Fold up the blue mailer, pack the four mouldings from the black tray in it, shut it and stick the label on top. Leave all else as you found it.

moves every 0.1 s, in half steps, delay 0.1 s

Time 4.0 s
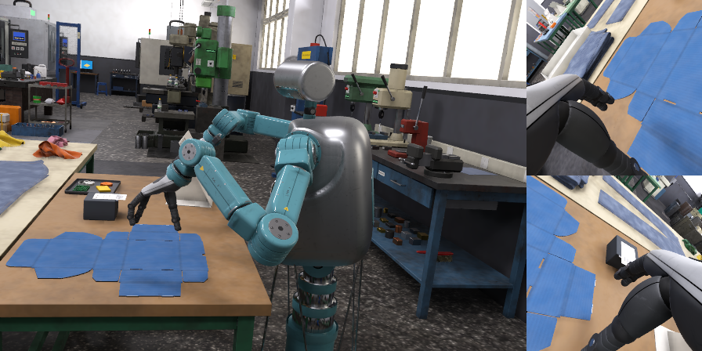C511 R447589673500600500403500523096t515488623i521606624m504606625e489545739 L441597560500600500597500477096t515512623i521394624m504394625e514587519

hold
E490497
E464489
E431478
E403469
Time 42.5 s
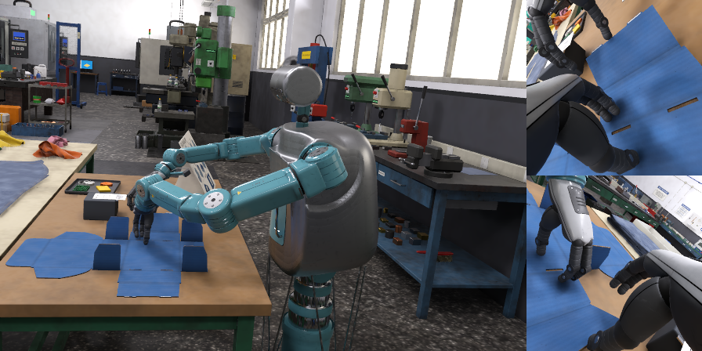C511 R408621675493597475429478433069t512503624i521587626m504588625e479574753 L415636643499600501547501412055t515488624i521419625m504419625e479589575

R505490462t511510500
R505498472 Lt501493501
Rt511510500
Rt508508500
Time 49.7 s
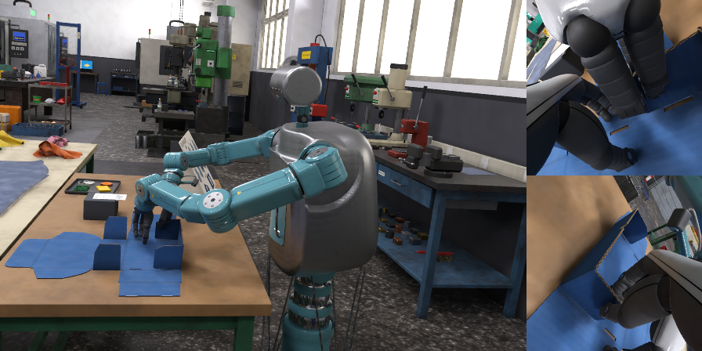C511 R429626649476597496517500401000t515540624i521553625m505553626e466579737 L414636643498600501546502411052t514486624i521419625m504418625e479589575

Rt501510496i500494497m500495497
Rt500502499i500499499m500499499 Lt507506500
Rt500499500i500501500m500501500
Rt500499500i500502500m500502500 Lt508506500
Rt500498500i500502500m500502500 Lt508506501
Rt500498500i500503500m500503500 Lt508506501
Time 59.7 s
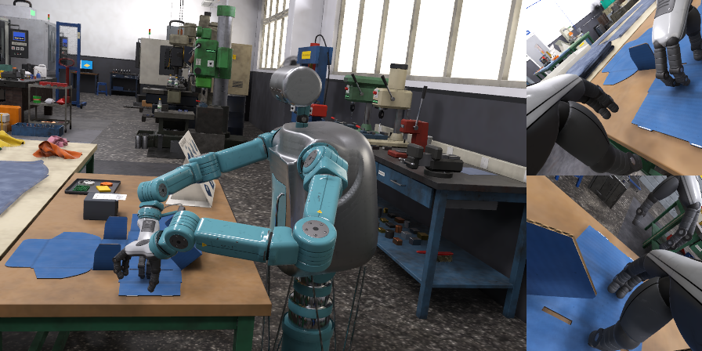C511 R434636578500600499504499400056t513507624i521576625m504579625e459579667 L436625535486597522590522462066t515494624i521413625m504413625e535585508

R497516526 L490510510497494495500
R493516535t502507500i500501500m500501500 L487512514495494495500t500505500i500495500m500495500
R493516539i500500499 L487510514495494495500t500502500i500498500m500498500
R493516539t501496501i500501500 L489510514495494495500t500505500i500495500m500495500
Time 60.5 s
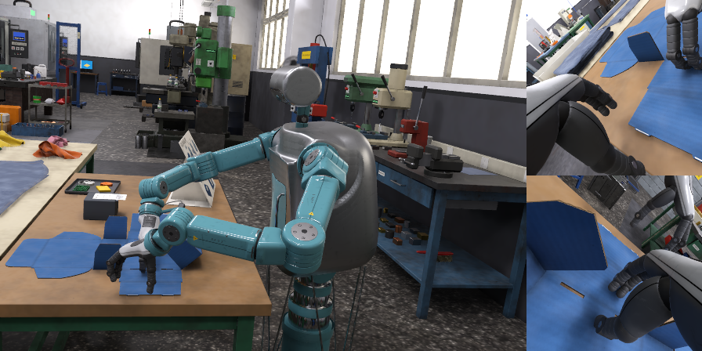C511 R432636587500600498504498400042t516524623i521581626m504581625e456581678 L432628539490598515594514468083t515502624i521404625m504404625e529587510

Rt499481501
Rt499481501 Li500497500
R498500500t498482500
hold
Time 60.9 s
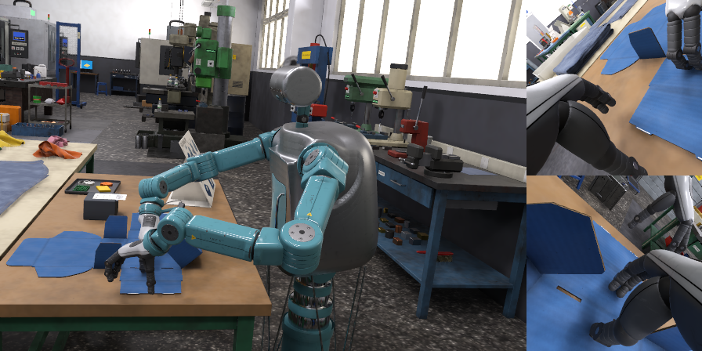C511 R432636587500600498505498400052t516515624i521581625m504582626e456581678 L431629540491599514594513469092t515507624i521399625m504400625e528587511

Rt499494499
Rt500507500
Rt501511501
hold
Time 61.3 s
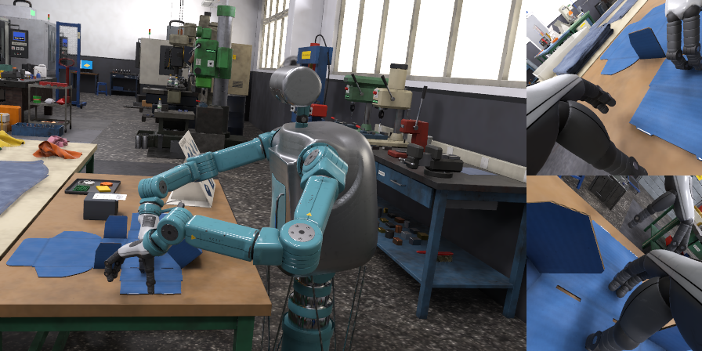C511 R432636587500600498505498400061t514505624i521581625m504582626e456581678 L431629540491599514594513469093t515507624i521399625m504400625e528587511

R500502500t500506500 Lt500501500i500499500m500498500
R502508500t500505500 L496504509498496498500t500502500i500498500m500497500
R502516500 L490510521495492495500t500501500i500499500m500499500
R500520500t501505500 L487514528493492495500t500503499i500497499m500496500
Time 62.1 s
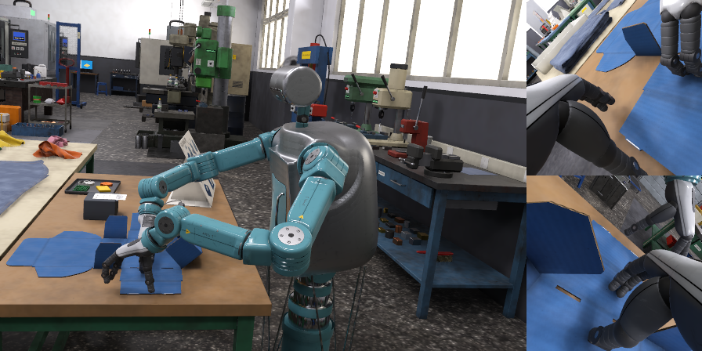C511 R432636587500600499505499400057t515509624i521581625m504582626e456581677 L429633547495600508597507476096t515511623i521396625m504395626e523590514

Rt501508500 L497526508
L499520506
Rt501509500 L498510502
Rm500499500
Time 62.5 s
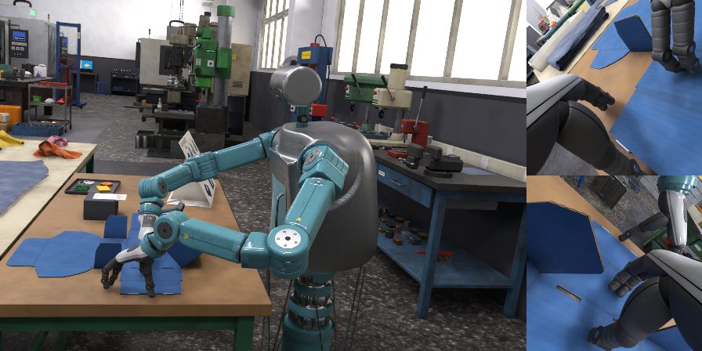C511 R432636587500600499505499400057t515510624i521581625m504582626e456581677 L428637549495600508597506476096t515512623i521396625m504394626e522593516

Rt501510499
Rm500499499
Rt501511499
Rt501511500 Lt501500500
Rt501511500 L498502498
Rt501512500
Rm500501501
L498504498
Rt501512500
hold
Rt501513500
hold
Lt500499500
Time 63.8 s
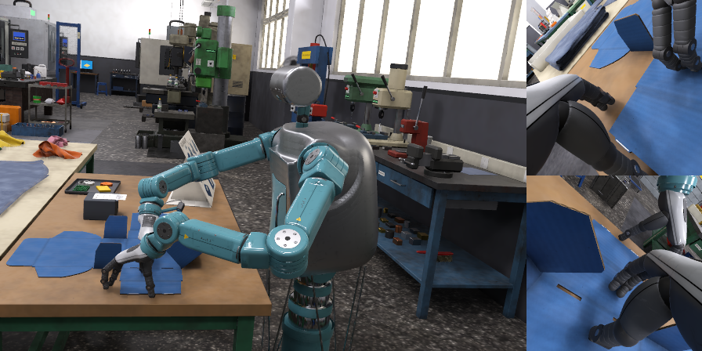C511 R432636588500600499505499400055t515511625i521581625m504581625e456581677 L428637548496600508597506476096t516512623i521396625m504394626e522593516

hold
Lt499499500
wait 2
Rt501513499 Lt500498500
L498502502
L497502508t500497500
L495502513t500496501
L495502517t501496501
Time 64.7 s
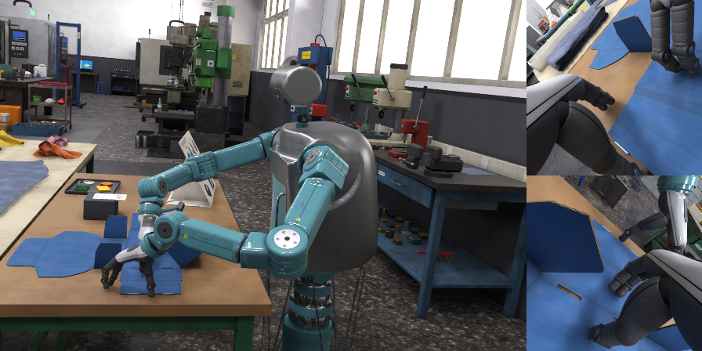C511 R432636588500600500505500400055t515512625i521581625m504582625e456581677 L428637549496600508597506476096t515511623i521396625m504394626e522593516

Rt502514498 L495502513
L497502508
L497500504
Rt501511499m499500500 L497494504t505496501
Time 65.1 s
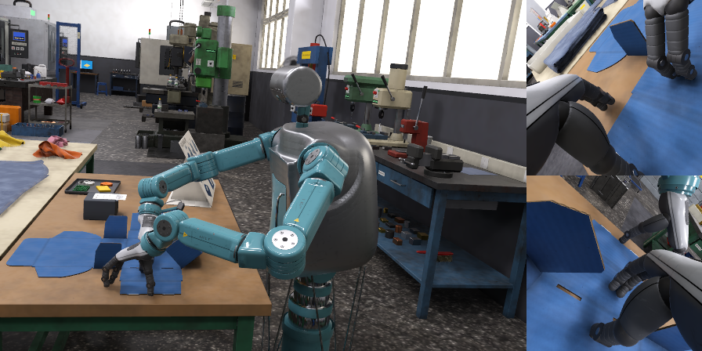C511 R432636588500600499505499400051t516515624i521581625m504581625e456581677 L428637551496600507597506476096t512510622i521396625m504394626e521594517

L497490504
Rt501509500 L498488502t505498501
Rt501508500 L495486503
Rt501507500 L495482503t506498501
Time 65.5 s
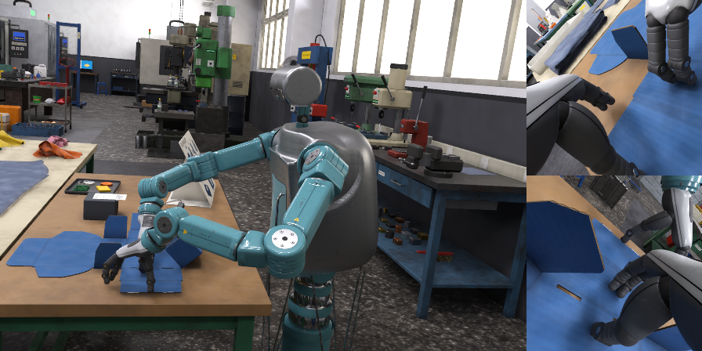C511 R432636588500600499505499400050t515516624i521581625m504581625e456581677 L428635552496600508597506476096t513509623i521396625m504394626e520593517

L497480506t505499501
Rt500506500m501500500 L497480504t499503500
Rt500505500 L497480508t497504500
Rt500504500 L496478511
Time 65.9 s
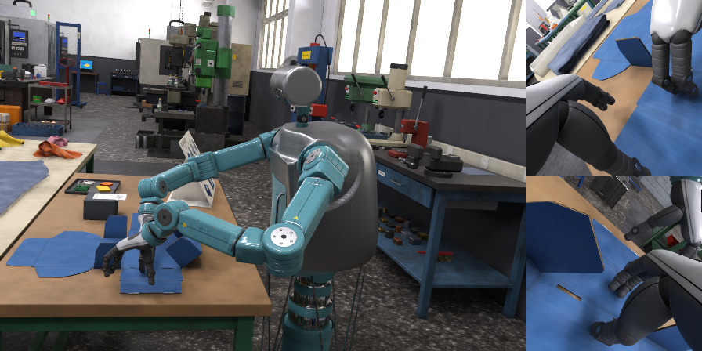C511 R432636588500600499505499400050t515516624i521581625m504581625e456581677 L427630553495600508597506476096t518510624i521396625m504394626e519592517

L495476513t498501500
Rt500503500 L495474517
L494474521
Rt500503500 L493476525t500501500
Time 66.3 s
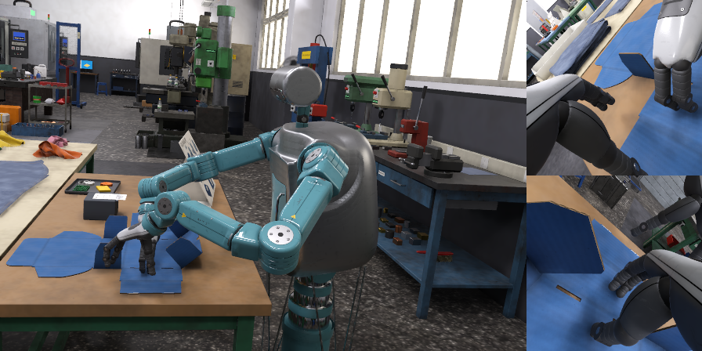C511 R432636587500600499505499400051t515515624i521581625m504581625e456581677 L427624557495600508597506476096t515511623i521396625m504394626e517591517

Rt500502500 L493480527
L493482529
Rt500501500 L494488523
Rt500501501 L496494511
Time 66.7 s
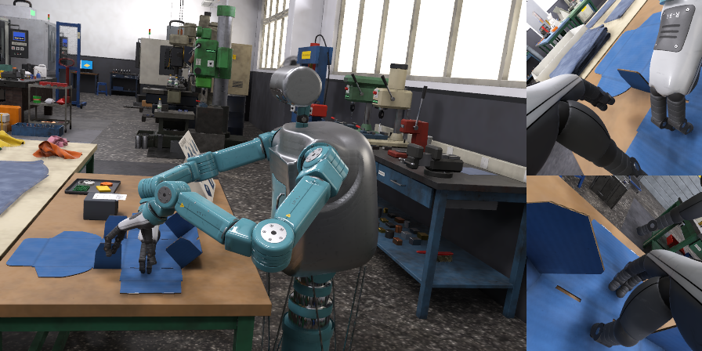C511 R432636587500600499505499400052t515514624i521581625m504581625e456581677 L426620562495600508597506476096t515512623i521396625m504394626e513591519

hold
Rt500501501
Rt501500500
L501502494502502502500t500497501i500501500
L507502483503506505500t500493502i500504501m500502500
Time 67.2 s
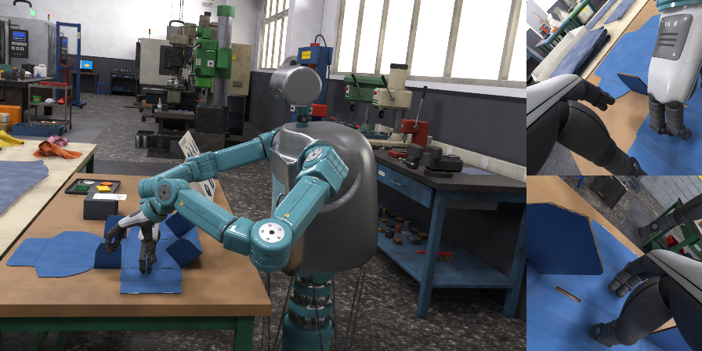C511 R432636587500600499505499400052t515514625i521581625m504581625e456581677 L425619564495600508597506476096t515512623i521396625m504394626e512591520

L513502472507508507500t500495501m500505499
Rt500499501 L516504468509510508500m500505500
L516504468509510508500t500498500i500498499m500505500
L514504468507510507500m500504500
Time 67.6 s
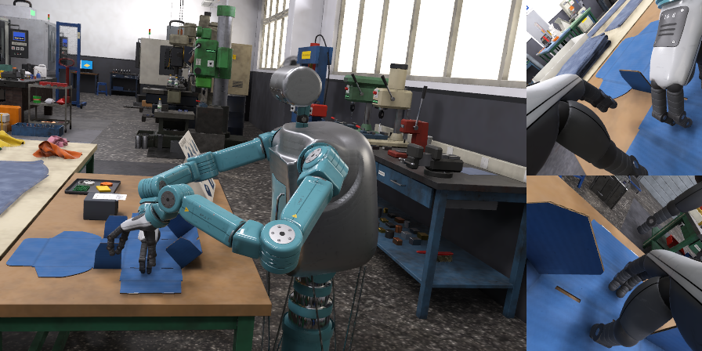C511 R432636587500600499505499400052t515514624i521581625m504581625e456581677 L428620559491599512595512471091t516506624i521403627m504398625e519590516

L514504468507510505500t500496500m500505500
Rt501499500 L514504468509510506500i500496498m500504500
L512508470507508505500t499496500i500491498m500505500
Rt501498500 L511518476505506505500i500493498m500501500
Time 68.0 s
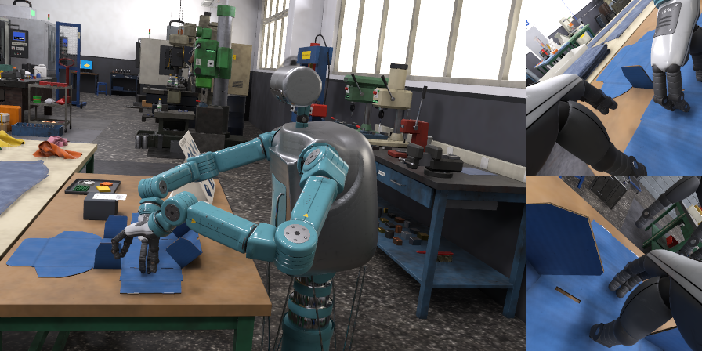C511 R432636587500600499505499400053t515513625i521581625m504581625e456581677 L431620553487597519592519465084t516503625i521405627m504403625e526588512

L507528483504504503500t500490501i500501500m500503500
L502538488t500496500i500500499m500504500
L500544490t500497500i500504499m500505500
Rt501498501 L499546492t500499499i500502498m500505500
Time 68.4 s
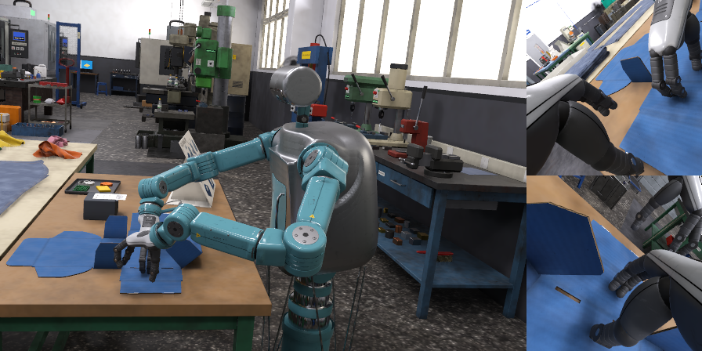C511 R432636587500600499505499400053t515513624i521581625m504581625e456581677 L433625549485596522590522463075t515496625i521406627m504407625e530589511

L499542496t500498499i500503498m500504500
L500536498t500501500i500503499m500501500
Rt501497500 L499526504t500491500i500502500m500504500
L496514511t500499500i500501500m500501500
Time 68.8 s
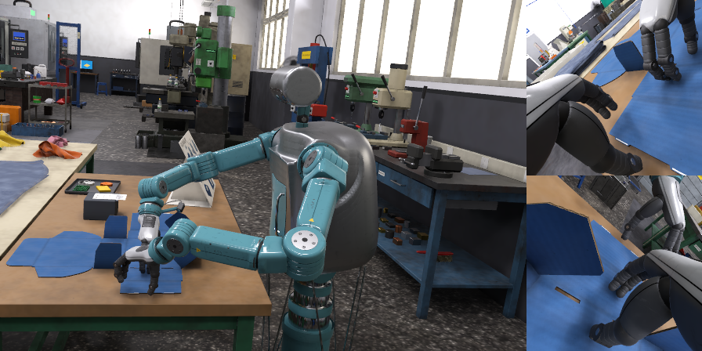C511 R432636587500600499505499400053t515513625i521581625m504581625e456581677 L433634548486597522590522463070t515495624i521409625m504412625e531592513

L495508517t500498500i500501500
L494506521t500502500i500503500m500499500
Rt501497501 L496504520t501501500
L498504512t502501500
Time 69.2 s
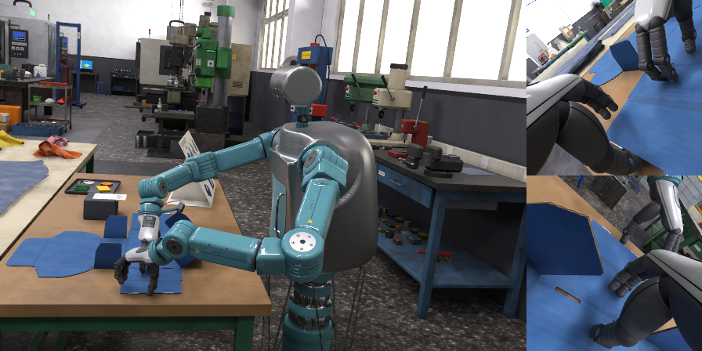C511 R432636587500600499505499400053t515513624i521581625m504581625e456581677 L432635550486597521590522463067t514493624i521411626m504413625e530593514

L499500506
L499496504t504500501
L498490502
Rt501496500 L498486502t504499501
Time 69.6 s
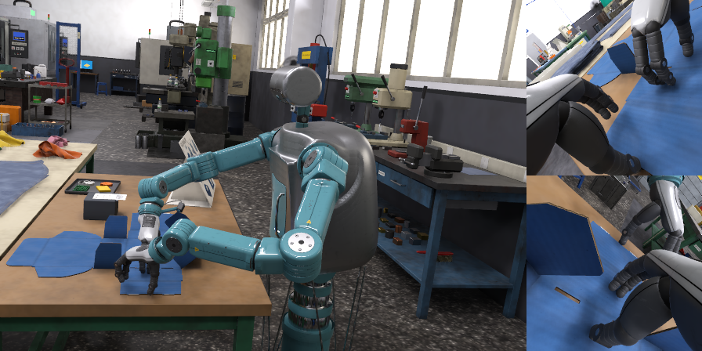C511 R432636587500600499505499400053t515513625i521581625m504581625e456581677 L432634552486597521590522463067t513495624i521413626m504413625e529593514

L497484504t504498500
L499484506t504497500
L499482508t505497500e497488493
Rm500501500 L496480509t505496500
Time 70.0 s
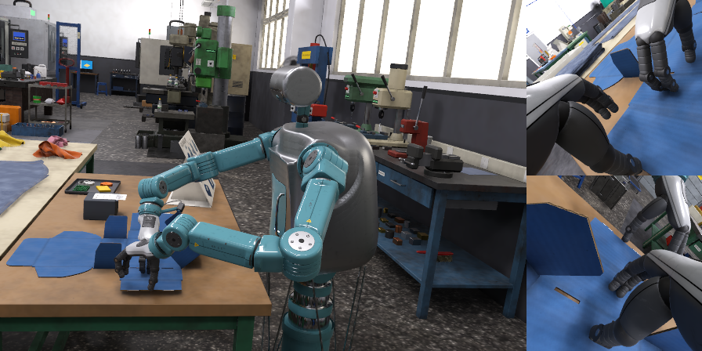C511 R432636587500600499505499400054t515512624i521581625m504581625e456581677 L432631552486597522590522463068t513496624i521413626m504413625e529592513

L496478511t506496500
L495476515t506495500
L494474519t507494500
L496474524
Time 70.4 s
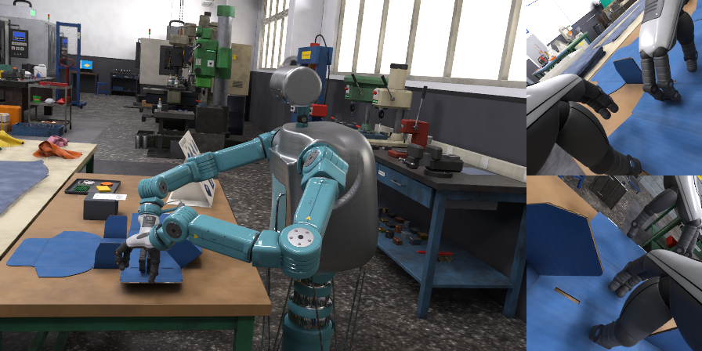C511 R432636587500600498505498400054t515512624i521581625m504581625e456581677 L432626554486597521590522462069t513497624i521413626m504413625e528590512

Ri500501500 L493476527t507493501
Rt502498501 L492478531t508493501
L492482531t504495501
Rt502499500 L493482529t497501500
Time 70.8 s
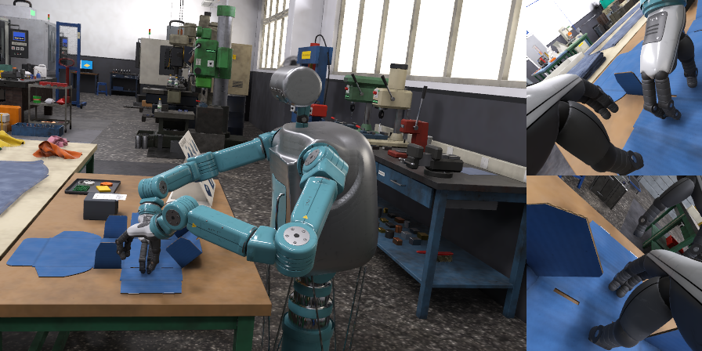C511 R432636587500600498505499400055t515511624i521581625m504582625e456581677 L431621559486597522590522463064t519492625i521413626m504413625e525590513

L494488523t495503500
L495494513
Rt501499501
hold
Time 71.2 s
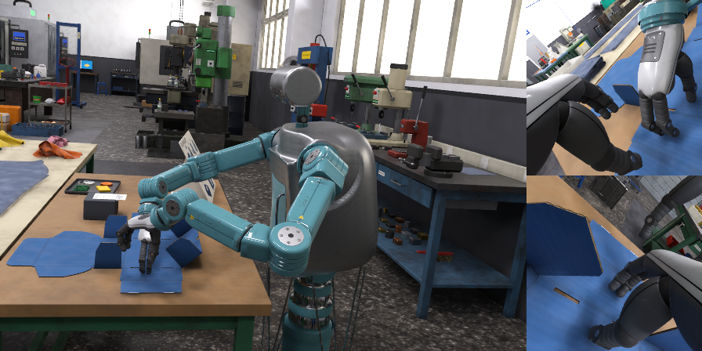C511 R432636587500600499505499400055t515511624i521581625m504582625e456581677 L430618564486597522590522463065t516493625i521413626m504413625e522590514

Rt501500501
R501510504 L493498503498506502500t500496500i500504500m500505500
R501492504 L484492511493520503500t500491500i500510500m500511500
R501476506 L476486520489530502500t500499500i500501500m500501500
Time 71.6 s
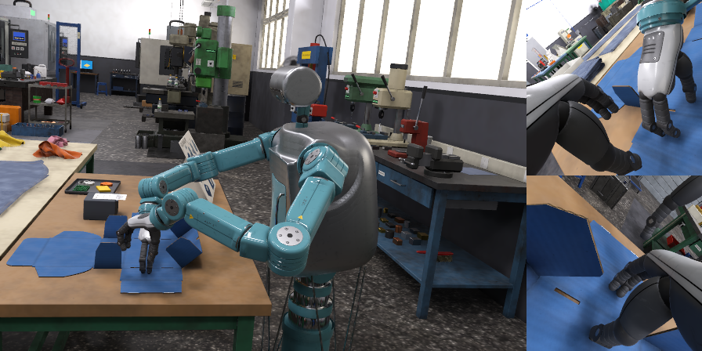C511 R432636587500600499505499400054t515512625i521581625m504582625e456581677 L429618564486597521589522460061t515491625i521415626m504416625e522590515

R504464509496498499500t501500500 L473482524487534502500t500489499i500506500m500503500
R511472518498496500500t499501499 L473482524487534504500t500498500m500504500
R517486528498494500500 L473484524487534504500t500497500m500505500
R517496528500494500500 L473486524487534504500t500495499i500504499
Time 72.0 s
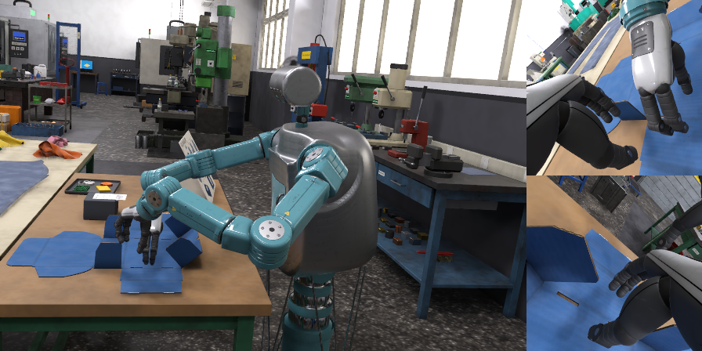C511 R434630590500600498507498400054t516512625i521581625m504582625e454579681 L423614569488598515575519437047t515484625i521422626m504422625e512589519

R511500516 L473488524487534504500t501483497i500510498m500504499
L476494522487534504500t500499500i500502500m500501500
L476498522487534504500i501498501
L474504522485532503500
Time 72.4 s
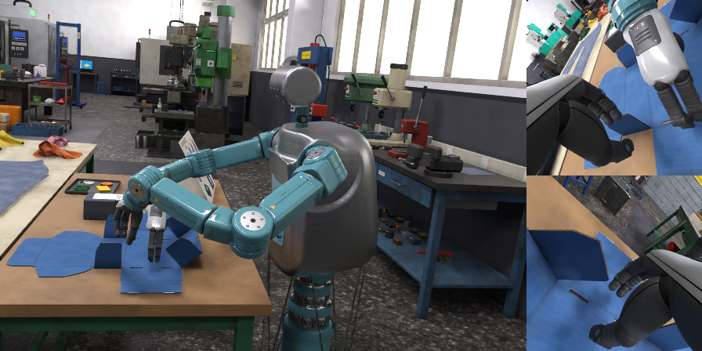C511 R436630593500600498509498400054t515512624i521581625m504582625e453580686 L419612573489599510559515421032t516474623i521429624m504425625e501586525

L472508521485532503500t500504500m500499500
L472512521485532503500i500499500
L474514522485532503500
L478522518487528502500
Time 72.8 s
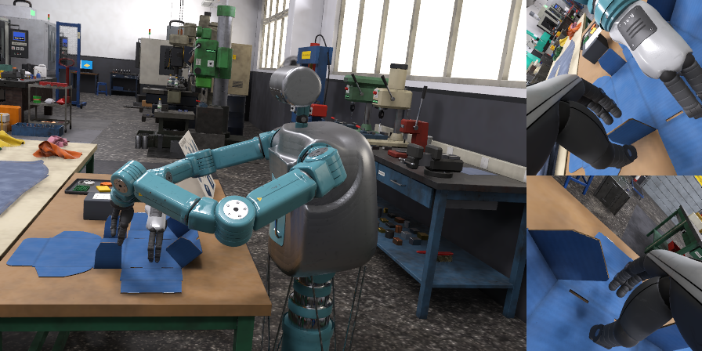C511 R436630593500600498509498400054t515512624i521581625m504582625e453580686 L412614578488599501535506406044t515482624i521424626m504424625e491583533

L483538513491518502500
L491554506496510501500
L498564502
L501558492
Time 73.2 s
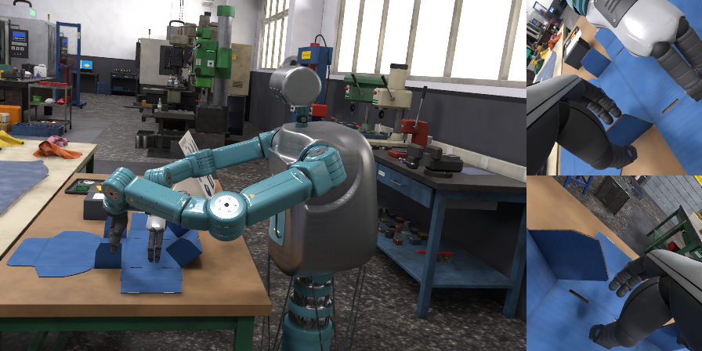C511 R436630593500600498509498400054t515512624i521581625m504582625e453580686 L409623580487599498523501403044t515483624i521424626m504424625e486582540

L505534472
L508512455
L510502445
R501502486 L511500441
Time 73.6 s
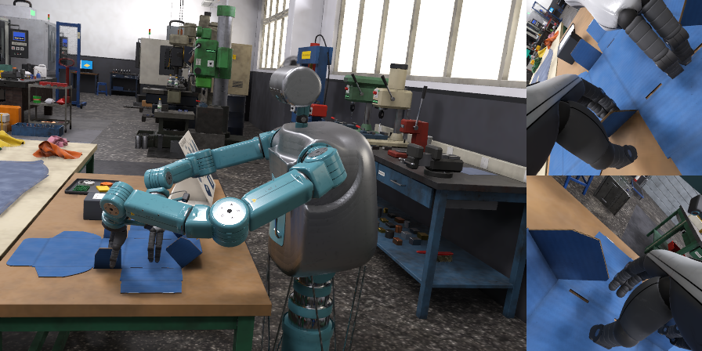C511 R436630593500600498509498400054t515512624i521581625m504582625e453580686 L410629573487599498523501403044t515483624i521423626m504424625e488586539

R499502459500502500500 L511500439
R501502437e512490437 L511482451
R503502431500504500500e513480429 L508442481e504472478
R503504431e518478426 L506420499502496500500t500505500i500495499m500495500e502468476
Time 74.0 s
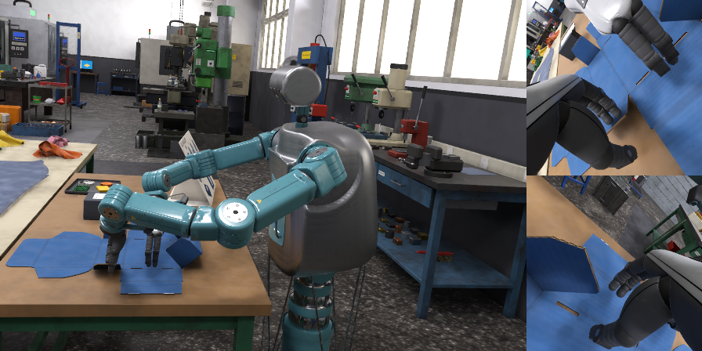C511 R436630584500600498508498400054t515512624i521581625m504582625e455579678 L413626562487599498523501403044t515483624i521423626m504424625e491585534

R501502431498504500500e525484421 L516436493506488499500t500511500i500490500m500489500
R500502443 L525464476513480496500i500490500
R500500469500502502500 L533484463517474495500
L536492458519472495500
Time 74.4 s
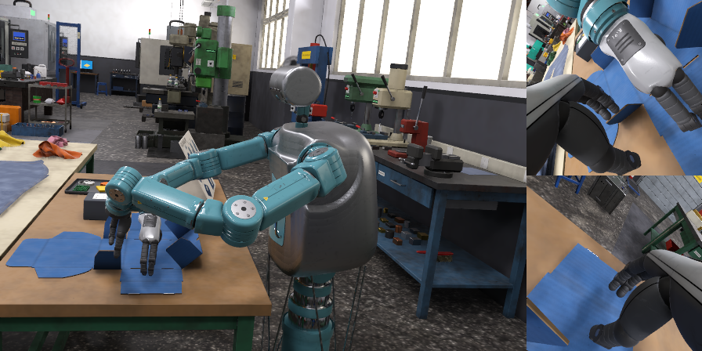C511 R436631571501600497506497400054t515512624i521581625m504582625e460575662 L417614560488599503533507406063t515492624i521414625m504414625e495581528

L539496454519470495500
L537500454519470495500
L537504456519470495500
L532508457519468495500
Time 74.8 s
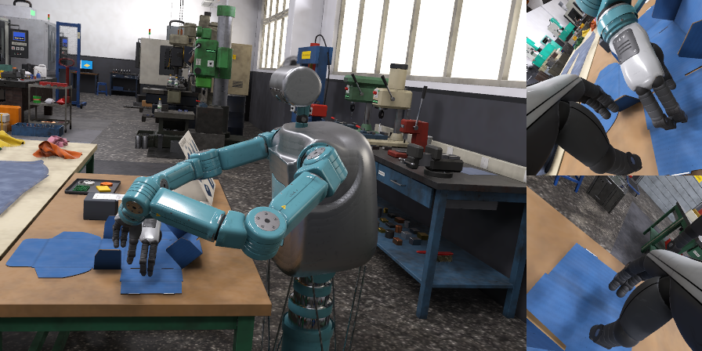C511 R436631571500600497505497400054t515512624i521581625m504582625e460575661 L425614551489598514553517417066t515493624i521413625m504413625e508584519

L530514459519468495500
L528522458517470495500
L524530460517468495500
L521534461517468495500
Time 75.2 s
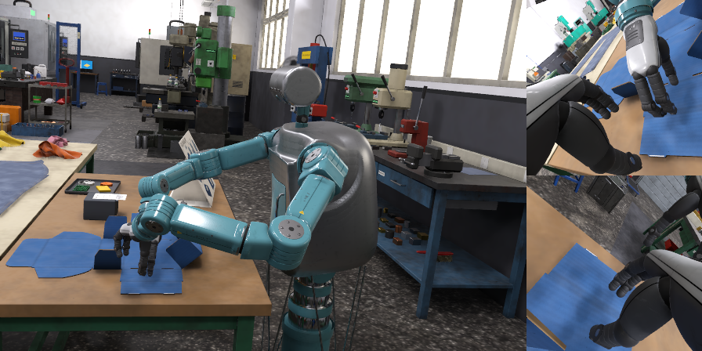C511 R436631571500600497505497400054t515512624i521581625m504582625e460575661 L431617542488596524571525435066t515493624i521413625m504413625e521586513

L521536461515468495500
L521538461515468495500
L521540461515468495500e547496488
L518532469513474496500
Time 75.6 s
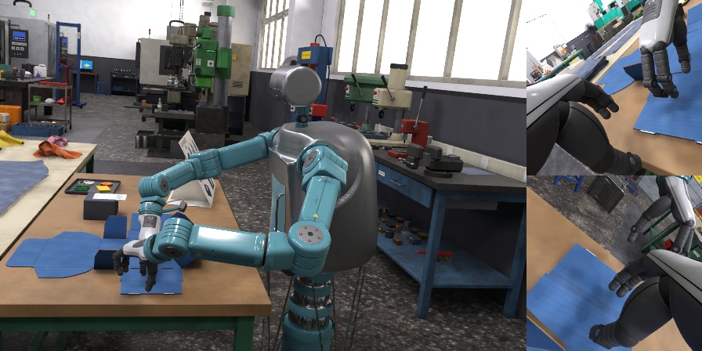C511 R436631571500600497505497400054t515512624i521581625m504582625e460575661 L435625534485593532586529457066t515493624i521413625m504413625e532588510

L509516483507486497500
hold
hold
hold
hold
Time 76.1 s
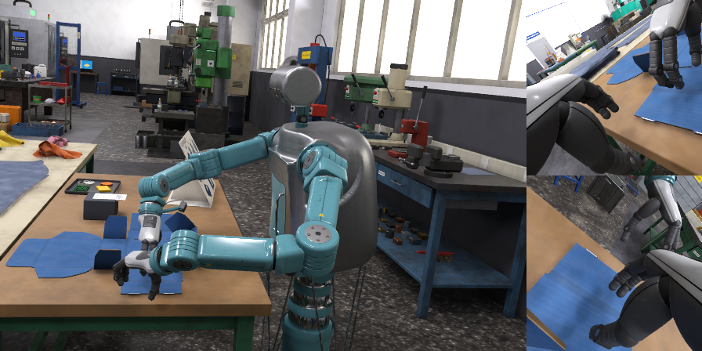C511 R436631571500600497505497400054t515512624i521581625m504582625e460575661 L437628531483592535590529467066t515493624i521413625m504413625e537587509

hold
L502500502
hold
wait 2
L490484519493512507500t500493500i500505500m500505500
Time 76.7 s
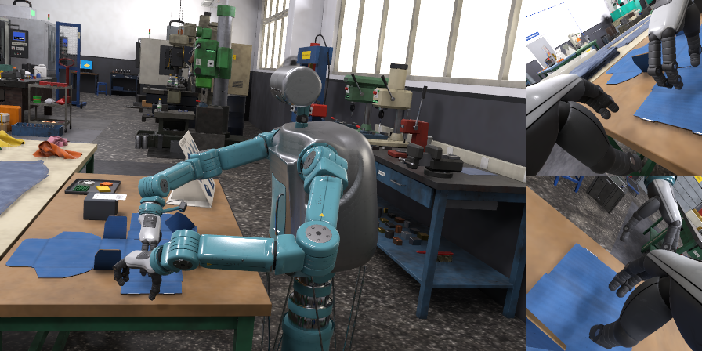C511 R436631571500600497505497400054t515512624i521581625m504582625e460575661 L437628531483592535590529466066t515493624i521413625m504413625e537587509

L481470537488524512500t500488500i500511500m500511500
L477466547485530514500t500487500i500512500m500512500
L477468549485532514500t500489500i500512500m500512500
L474470550486532512500t500499500i500501500m500501500
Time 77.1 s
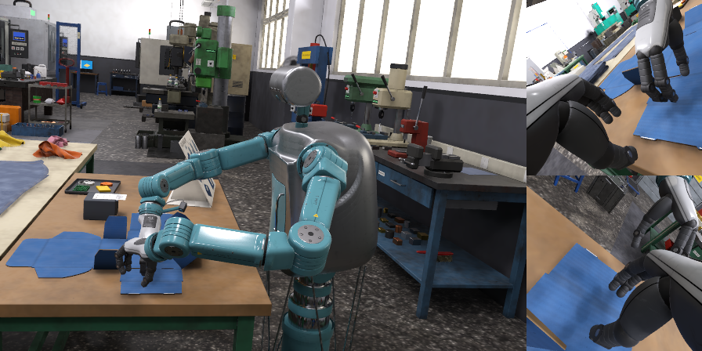C511 R436631571500600497505497400054t515512624i521581625m504582625e460575661 L433622539481594530580532449043t515482624i521424625m504424625e532587510

L470474553486532512500t500494499i500505499m500502499
L463480558488532512500t500499500i500504500m500504500
L458484561488532510500t500497500m500504500
L451492568488532508500t500501500i500499500m500499500
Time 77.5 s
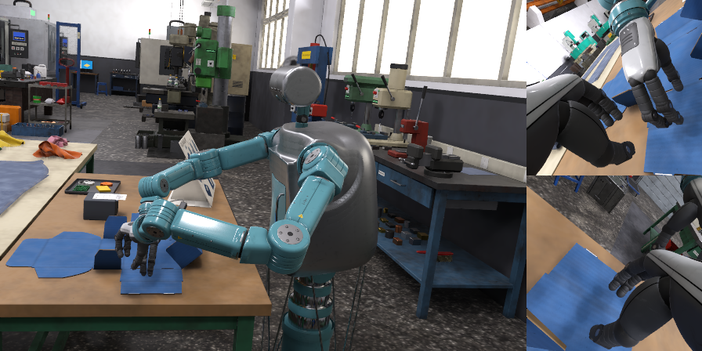C511 R436631571500600498505498400054t515512624i521581625m504582625e460575661 L426617550480595525562532429033t515478624i521430625m504429625e521589514

L444498573490534508500t500492499i500504499m500501500
L441504575491532506500t500499500i500501500
L446510571491530506500t500499500i500502500m500501500
L456524561493522505500t500494499i500505499m500503499
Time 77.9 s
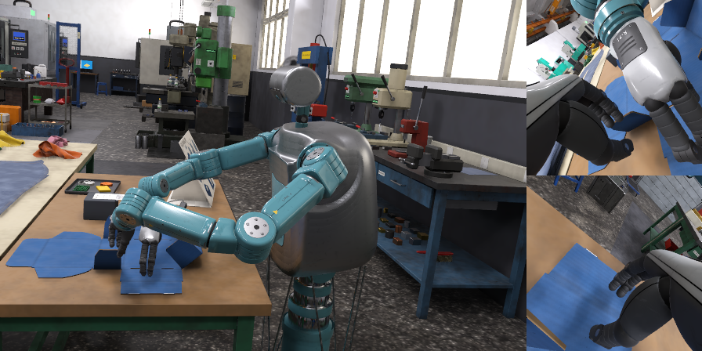C511 R436631571500600498505498400054t515512624i521581625m504582625e460575661 L415617566481595523542529414028t515474624i521432625m504430625e503589525

L468538551495514503500t500497500i500504500m500504500
L479548539t500498501
L487550528500502502500t500500501m500503501
L492546521t500498500i500501500m500501500
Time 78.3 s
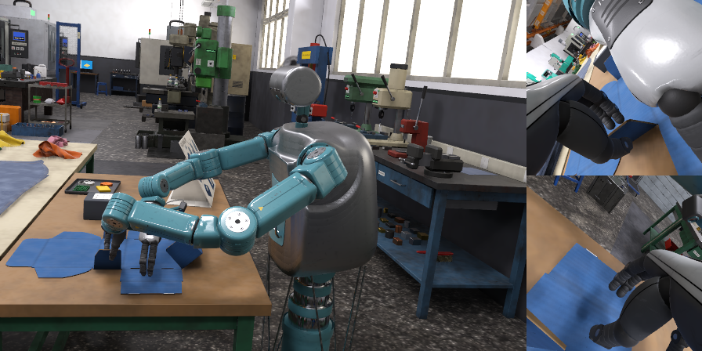C511 R436631571500600497505497400054t515512624i521581625m504582625e460575661 L409624575481596522533527410022t515471624i521436625m504433625e493590536

L497536518t501491498i500506499m500503499
L498520512t500499500i500501500m500501500
L499506504t500496499i500502500m500502500
Lt499504501i500497501m500500501
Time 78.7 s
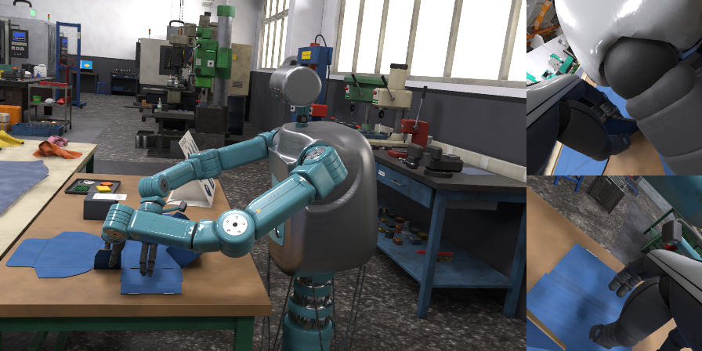C511 R436631571500600497505497400054t515512624i521581625m504582625e460575661 L408632579481596522532528410015t516467624i521439625m504436625e492593540

Lt500501501i500501501m500502501
Lt500499501i500504500m500505500
Lt500496501i500506500m500506500
Lt500495500i500506500m500506500
Lt500495500i500505500m500505500
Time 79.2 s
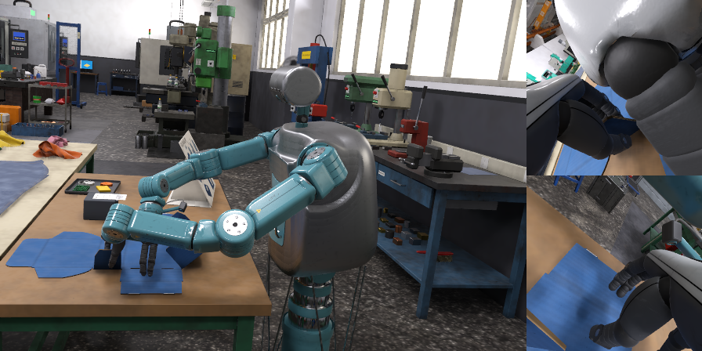C511 R436631571500600497505497400054t515512624i521581625m504582625e460575661 L408632579481596522533528410011t515467625i521441625m504440625e492593540

Lt500494500i500506500m500506500
Lt500495500i500505500m500506500
Lt500499499i500502499m500501499
Lt501492497i499505498m500502498
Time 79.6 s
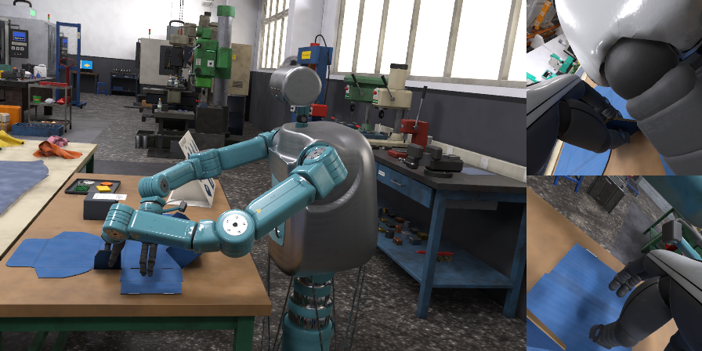C511 R436631571500600497505497400054t515512624i521581625m504582625e460575661 L408632579480596522533528410001t515462625i521447626m504445626e492593540

Lt501484494i499508496m500504497
Lt502480492i499511495m500506497
L501500494t502482493
L502498488i499511495m501507497
